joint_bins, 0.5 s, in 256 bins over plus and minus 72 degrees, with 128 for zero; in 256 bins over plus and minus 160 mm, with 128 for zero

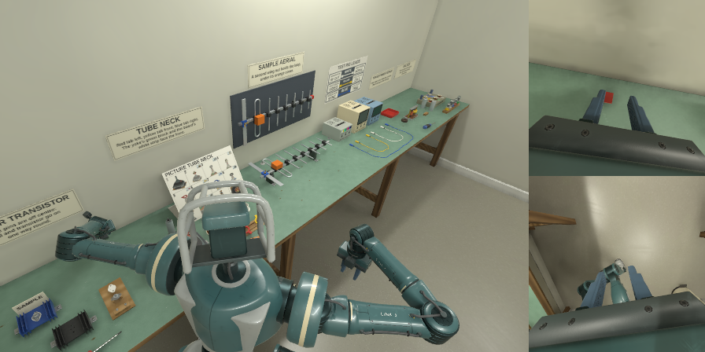R joints 94 80 -88 127 -86 94 -111, 341 -323 185, 0 0 -100, -37 -93 0, 40. L joints 65 107 -102 77 -103 27 -132, 242 797 60, 30 49 -82, 86 -51 1, 40. Torso joints 349. Base. Camera -369 -228 1113, 75 26 -60, 34 -94 1

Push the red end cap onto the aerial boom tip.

128 128 128 128 128 128 128 93 125 120 117 117 136 115 127 93 128 128 128 128
